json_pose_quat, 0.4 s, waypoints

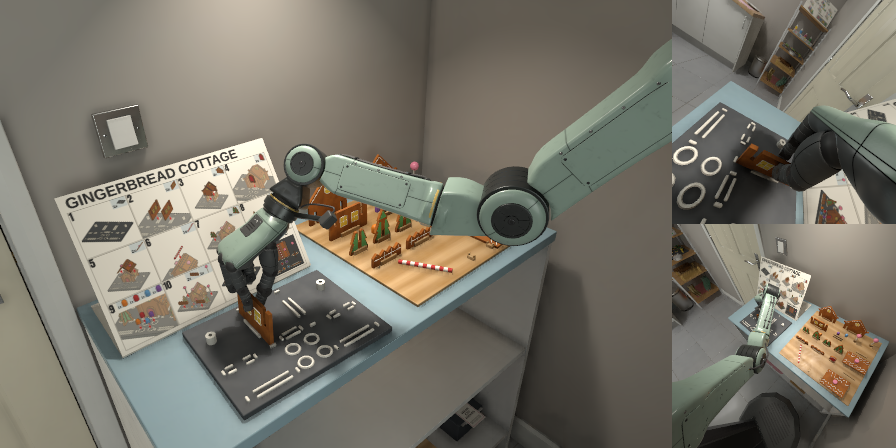R 455 576 76, -2 8 -100, -11 99 8, 0, tips 19 41 149, 22 64 151, 8 54 76, -14 52 68. Camera -253 689 631, 80 -32 -50, -39 -92 -4
{"arm": {"position": [0.455, 0.576, 0.076], "rotation": [0.008, 0.055, -0.998, -0.039], "gripper": 0.000, "thumb": [0.019, 0.041, 0.149], "index": [0.022, 0.064, 0.151], "middle": [0.008, 0.054, 0.076], "ring": [-0.014, 0.052, 0.068]}}

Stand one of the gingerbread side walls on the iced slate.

{"arm": {"position": [0.454, 0.576, 0.085], "gripper": 0.013, "thumb": [0.020, 0.035, 0.149], "index": [0.020, 0.081, 0.148], "middle": [0.008, 0.053, 0.083], "ring": [-0.014, 0.051, 0.074]}}
